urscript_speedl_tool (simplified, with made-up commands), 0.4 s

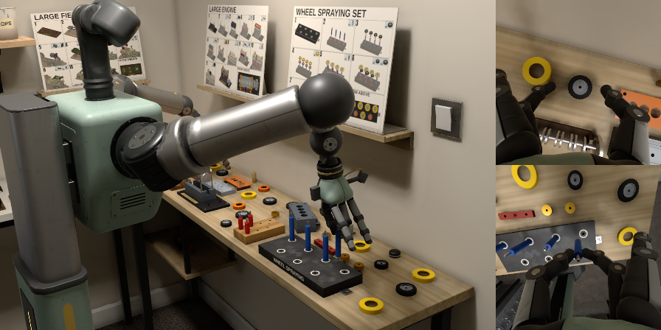R 188 584 1266, 12 99 4, 45 -2 -89, 9, tips 0 -14 144, 23 87 141, 0 12 146, -23 87 141. L -143 673 2129, 38 86 34, 66 1 -75, 71, tips 0 45 145, 23 -102 129, 0 -44 147, -23 -102 129. Base. Camera 718, -2 31 95, 100 5 0

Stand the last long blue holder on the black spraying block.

right: speedl(in_tool([0.016, 0.033, 0.014, -0.01, 0.00, 0.00]), a=5)
right: rq_move(255)
right: set_thumb([0.000, 0.000, 0.000])
right: set_index([0.000, 0.000, 0.000])
right: set_middle([0.000, 0.000, 0.000])
right: set_ring([0.000, 0.000, 0.000])
left: speedl(in_tool([0.000, 0.000, 0.000, 0.00, 0.00, 0.00]), a=5)
left: rq_move(109)
left: set_thumb([0.000, 0.000, 0.000])
left: set_index([0.000, 0.000, 0.000])
left: set_middle([0.000, 0.000, 0.000])
left: set_ring([0.000, 0.000, 0.000])
set_base([0.000, 0.000, 0.000])
